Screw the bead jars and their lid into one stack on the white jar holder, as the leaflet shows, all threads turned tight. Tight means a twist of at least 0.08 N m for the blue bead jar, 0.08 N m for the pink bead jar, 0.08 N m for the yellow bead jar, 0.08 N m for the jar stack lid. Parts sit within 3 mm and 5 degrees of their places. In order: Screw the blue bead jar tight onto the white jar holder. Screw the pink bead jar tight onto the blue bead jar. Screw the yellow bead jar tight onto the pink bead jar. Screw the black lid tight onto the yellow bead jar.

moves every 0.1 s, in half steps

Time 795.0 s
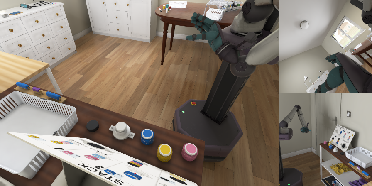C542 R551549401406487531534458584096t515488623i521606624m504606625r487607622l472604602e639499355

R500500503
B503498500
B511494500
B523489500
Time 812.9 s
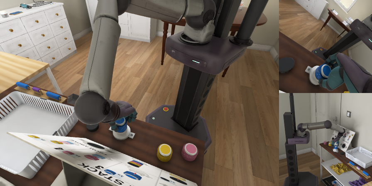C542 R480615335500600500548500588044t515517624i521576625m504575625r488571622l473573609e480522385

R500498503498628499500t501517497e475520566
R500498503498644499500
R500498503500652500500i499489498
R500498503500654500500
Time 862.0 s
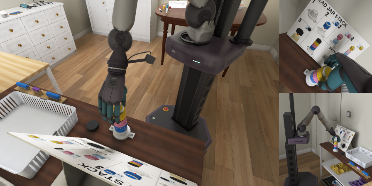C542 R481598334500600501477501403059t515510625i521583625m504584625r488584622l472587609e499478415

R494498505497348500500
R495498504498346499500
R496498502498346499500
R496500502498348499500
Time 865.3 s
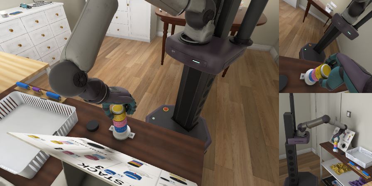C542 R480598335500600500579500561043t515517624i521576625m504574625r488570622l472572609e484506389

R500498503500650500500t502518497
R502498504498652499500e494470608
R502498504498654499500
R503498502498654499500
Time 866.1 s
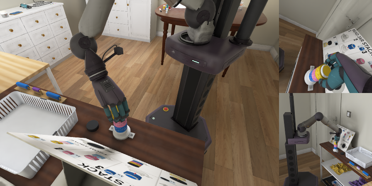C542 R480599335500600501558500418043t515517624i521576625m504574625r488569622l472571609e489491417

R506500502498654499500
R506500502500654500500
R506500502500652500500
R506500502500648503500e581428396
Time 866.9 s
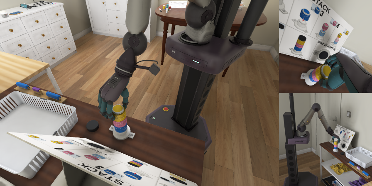C542 R480599335500600500430500429043t514517624i521575625m504574625r488569622l472571609e508472401

R507500500500550500500
R506500499500550500500
R504500498500572500500
R504500498500604500500
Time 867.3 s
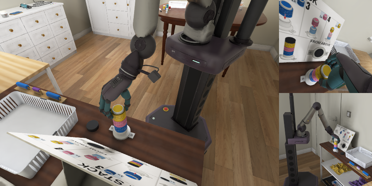C542 R480599335500600499412500452043t515517624i521576625m504574625r488569622l472571609e513470394

R504500498502630501500e513522417
R504500498502644501500
R506500499503650500500
R506500499501652498500
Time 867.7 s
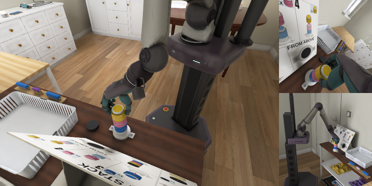C542 R480599335500600499402500521043t514516624i521575625m504574625r488569622l472571609e514474382

R506500499501652498500
R506500499501652498500
R503500500501652498500
R503500500501654498500
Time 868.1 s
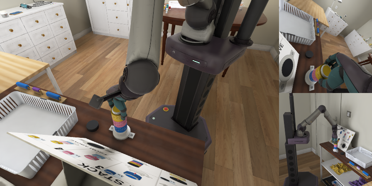C542 R480599335500600499448501586043t515517624i521576625m504574625r488569622l472571609e509483373

R503500500501652498500
R503500500501652498500e440564503
R500500500501642498500e421566535
R500500500501632498500e406570565
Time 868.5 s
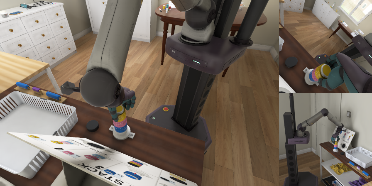C542 R481599335499600500526500597043t517517624i521576625m504574625r488569622l472571609e501493372

R499500502500614497500e411564578
R500498503498598499500e423558582
R500498503498586499500e437550580
R500498503500576500500e447546577
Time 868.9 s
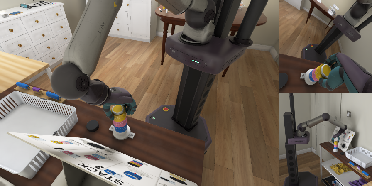C542 R480599335500600500573500568043t515517624i521576625m504574625r488569622l472571609e488502384

R500498503500564500500e459536564
R500498503500548500500
R502498501498532499500t510518497i498489498m500494498e481518536
hold
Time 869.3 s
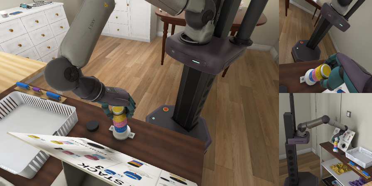C542 R480599334500600500590500544042t511518624i522576625m504574625r488569622l472571609e483506392

hold
Rt512518497
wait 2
Rt513518496m500496499
Re508488489
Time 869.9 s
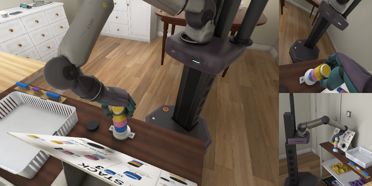C542 R480599334500600500591500541042t511518624i521576625m504573625r488569622l472571609e482507393

Re516478479
Rt509514498i498492499m500497499e521472476
Rt503505500i499497500m500499500
R501498506500500500500t499499500i500501500m500501500r500501500l500501500
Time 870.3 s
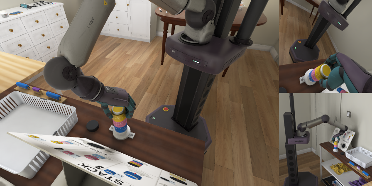C542 R480599334500600500591500542043t513517624i521576625m504574625r488569622l472571609e485504390

Rt500497500i501503500m500503500r500504500l500504500e498502499
R500500503500498500500t500496500i501505500m500505500r500506500l500506500
Rt502484500i500516500m500517500r500521500l500517500
R499498502t503483500i500515500m500518500r500520500l500521498
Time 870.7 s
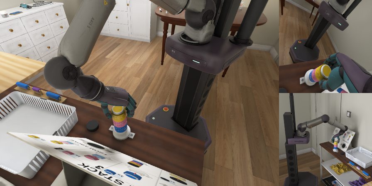C542 R480599335501600500591500542058t512510624i522584626m504581625r488579622l472580610e485504391

R500490503t503489500r500516500
R500478503
R499462502500494500500i499501500
R495448504500484500500t500501500
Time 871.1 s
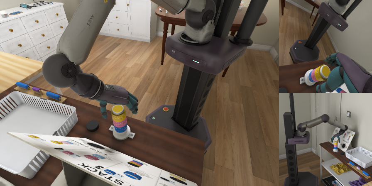C542 R480597335500600500591500542081t515499624i521594625m504594625r488594622l473594607e485502391

R485444504500462500500
R475446506499438502500
R464458508499408502500
R457472510502386501500
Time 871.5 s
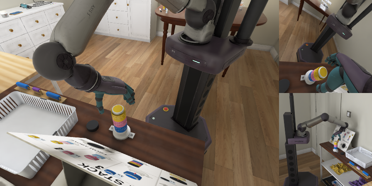C542 R478589335500600499580500560080t515499624i521594625m504594625r488594622l473594607e487499389

R452482511502372501500
R449488511502364501500
R449494511502360501500
R448498513502360501500
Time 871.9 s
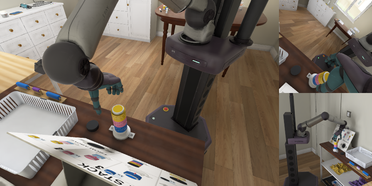C542 R469587337500600499517501599080t515499624i521594625m504594625r488594622l473594607e490497386

R449508511502358501500
R449514511502360501500
R453522512502358501500
R457528510499358502500
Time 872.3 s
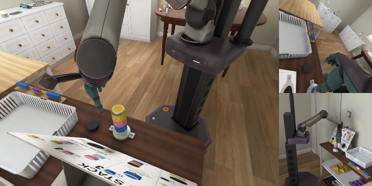C542 R462588338500600500453500588080t515499624i521594625m504594625r488594622l473594607e492491391

R463534510499358502500
R468540509500358500500
R474544508500358500500e493490595
R478548509500358500500e489502602
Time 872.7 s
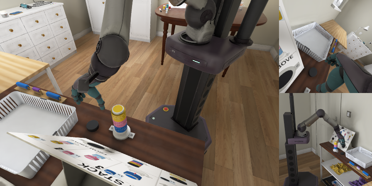C542 R455594340500600501403500524080t515499624i521594625m504594625r488594622l473594607e492487404

R481550508497358500500e485514604
R486550509497362500500e485520596
R490546507497374500500e486522575
R492542507498388499500e492514541
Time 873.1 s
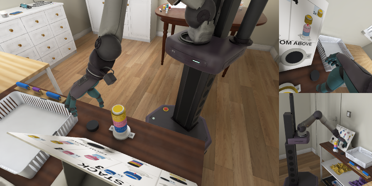C542 R451602340500600501412501453080t515499624i521594625m504594625r488594622l473594607e490489418

R495540506498400499500e507490480
R496534505498418499500e529464409
R494520501496436502500e539458379
R493510500496450502500e533470390
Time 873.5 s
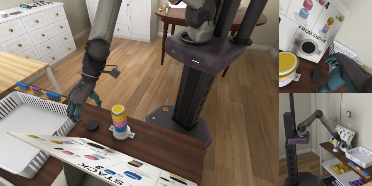C542 R451608341501600501444501417080t515499624i521594625m504594625r488594622l473594607e492486410

R493508502497456500500
R495510504500458500500
R499514504500460500500
R499514504500464500500
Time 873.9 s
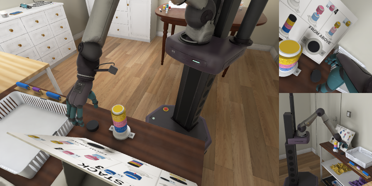C542 R449609341500600500464500407080t515499624i521594625m504594625r488594622l473594607e494485400

R500510503500474500500
hold
hold
hold
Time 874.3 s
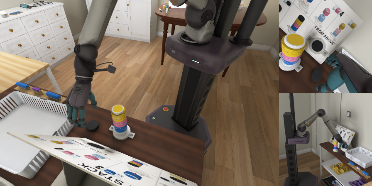C542 R449611341500600500475500403080t515499624i521594625m504594625r488594622l473594607e493487399

hold
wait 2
R502508501t500505500i500495500m500495500r500496500l500495502
R502522501
R500544503t500505500i500495500m500495500r500496500l500495501
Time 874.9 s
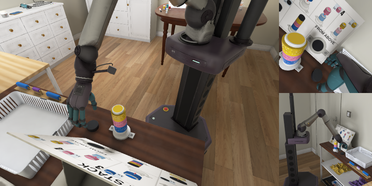C542 R449613341500600500475500403072t515503624i521590625m504590625r488591622l473589609e493487399

R500560503t500505500i500495500m500495500r500496500l500496500
R500570503t500505500i500495500m500495500r500496500l500496500
R502570501t500505500i500495500m500495500r500496500l500495500
R502556501t500504500i500495500m500495500r500496500l500495500
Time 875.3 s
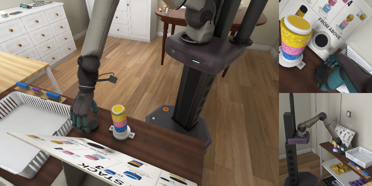C542 R449622341500600500475500403061t515508624i521584625m504585625r488587622l473584609e487495401

R503540500t500504500i500495500m500495500r500496500l500495500
Rt500504500i500495500m500495500r500495500l500496500
R502508501t500504500i500495500m500495500r500495500l500495500
R502502501t500504500i500495500m500495500r500495500l500495500
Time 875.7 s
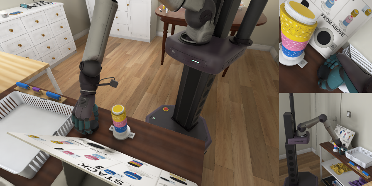C542 R449627341500600500475500403049t515514624i521577625m504578625r488580622l473577609e484500403

Rt500504500i500495500m500495500r500495500l500495500
Rt500504500i500495500m500496500r500495500l500495500
Rt500501500i500499500m500501500r500493500l500498500
Rt501508499i500497499m500499500
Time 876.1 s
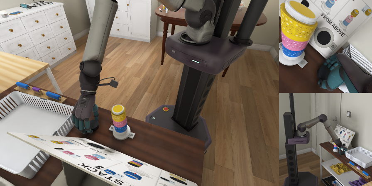C542 R449627341500600500475500403046t515514625i521575626m504576625r488573622l473572609e484500403

Rt501515498i500494499m500498499
Rt501518497i500491498m500496499
Rm500495499
Rt501517497i500488498m500493499r500498500l500498500
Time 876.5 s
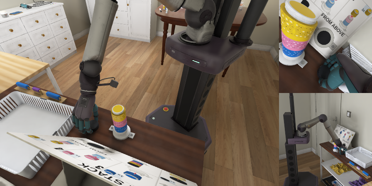C542 R449627341500600500475500403043t515517624i521575625m503575625r488570622l473571609e484500403

hold
Rl500499500
hold
R502498501
R502488501498498499500
R503474500498492499500e514478481
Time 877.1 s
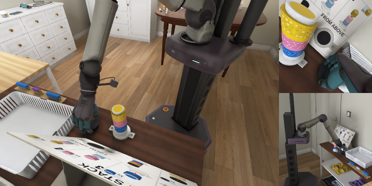C542 R449627341500600500475500403043t515517624i521575625m503575625r488569622l473571609e484500403

R508446496500474500500e531458466
R516416492499452502500e545442454
R528384489499422502500
R541360486500394500500
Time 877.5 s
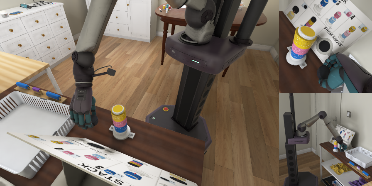C542 R452614340499600499502499400043t515517624i521575625m503575625r488569622l473571609e489492397

R556348482501372498500
R568346479503360500500
R585356474503354500500e541470456
R597374468503352500500e539480449
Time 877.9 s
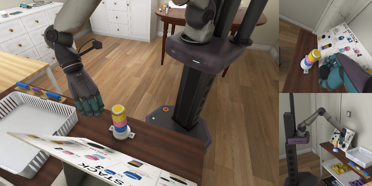C542 R462591336499600499568500427043t515517624i521575625m503575625r488569622l473571609e497484392

R602404464503362500500e535490441
R599436462503376500500
R582468467501402498500
R562488474501430498500
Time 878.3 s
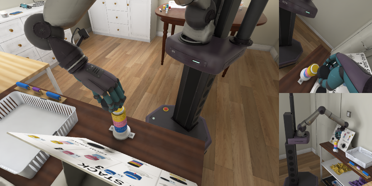C542 R476581330499600500598501482043t515517624i521575625m503575625r488569622l473571609e502483384

R538500486501458498500
hold
hold
hold
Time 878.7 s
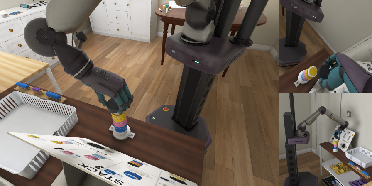C542 R480581329500600500600500495043t515517624i521575625m503575625r488569622l473571609e503484381

R502500501498500499500
hold
hold
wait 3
Rt503517497i499489498m501494498
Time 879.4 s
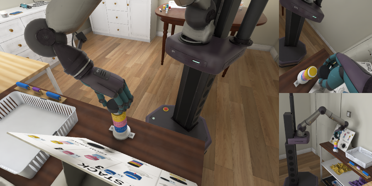C542 R480581329500600500600500495043t515517624i521575625m503575625r488569622l473571609e503484381

R500500503
hold
hold
R500504510
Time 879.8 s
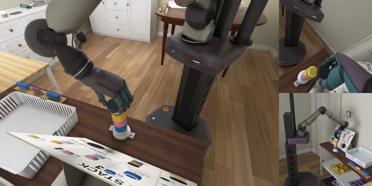C542 R480582329500600500600500495043t517517624i521575625m504575625r488569622l473571609e503484381

R501512518t500517497
R502524531
R503534540499500502500
R502538537
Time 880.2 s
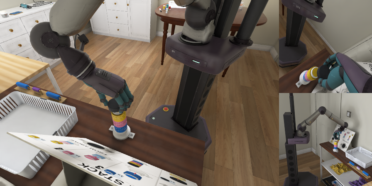C542 R480584331500600500600500495043t516517624i521575625m504575625r488569622l473571609e502484382

R503538530
R502532517
R501528508
R502520504
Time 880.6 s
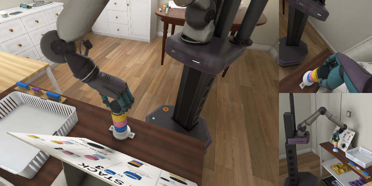C542 R480590335500600499600500495043t516517624i521575625m504575625r488569622l473571609e501485383

R500514503502502501500
R502508501500516500500
R502504501500534500500
R502502501500568500500
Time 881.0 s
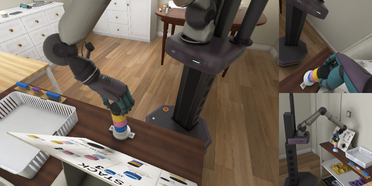C542 R480592335500600500599500489043t515517624i521575625m504575625r488569622l473571609e500485383

R502502501500598500500e518462539
R502502501500624500500
R503502500498640499500
R502502501498648499500
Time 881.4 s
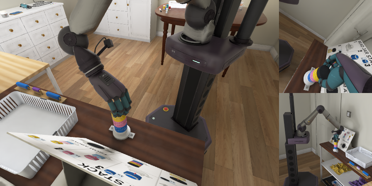C542 R480592335499600500578501438043t515517624i521575625m504575625r488569622l473571609e504478390

R500502500498650499500
R500502500498650499500e558446539
R500502500500646500500
R500502503500618500500
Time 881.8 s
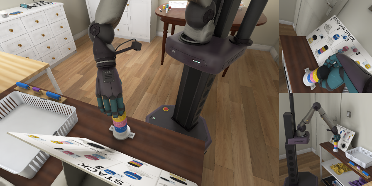C542 R480592334500600500511500401043t516516624i521574625m504574625r488569622l473571609e512470397

R501502506500586500500
R499502504500560500500t500519497i499491498
R502502504500546500500
R502502504501542498500e505496506
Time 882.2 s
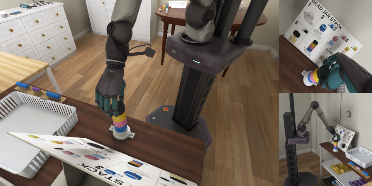C542 R480592334499600500471500404043t515516624i521574625m504574625r488569622l473571609e515467401

R502504504501540498500
R500502503501540498500
R500502503500542500500
R499502504500548500500
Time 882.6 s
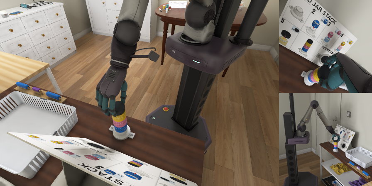C542 R480592334500600500451501413043t514517624i520575625m504575625r488569622l473571609e520465395

R499502504500556500500
R499504504502564501500
R499502504502566501500
R499504504502570501500t503516497
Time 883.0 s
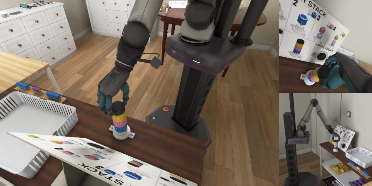C542 R480592334501600501427501431043t514517624i520575625m504576625r488569622l473571609e535464380

R499504504500574503500
R499504504500578503500
R499502504500584503500
R499502504500602503500
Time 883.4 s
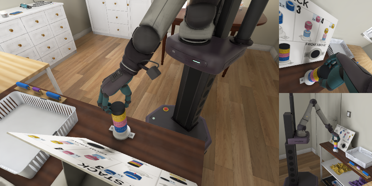C542 R480592334501600500406501465043t516517624i520575625m504575625r488569622l473571609e553469364

R499502504500624503500
R499502504500640503500t499516497i500488498
R498502506500648503500e484540455
R498502506500650503500e429528471
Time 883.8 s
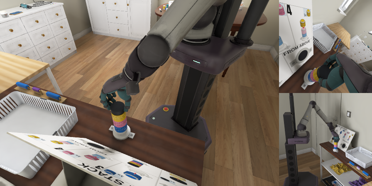C542 R480592334501600499405501531043t516517624i521575625m504575625r488569622l473571609e563477354

R500502507502650501500e384522485
R501502506502652501500e350524500
R501502506502650501500e326528519
R501502506500648500500e311532538
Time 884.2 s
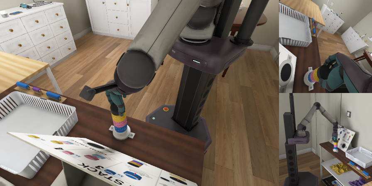C542 R479593335500600499455500590043t515517624i521574625m504575625r488569622l473571609e544480353

R501502506501638498500e312536556
R501500506500614497500e343534559
R502500504500586497500e380530553
R502500504500554500500
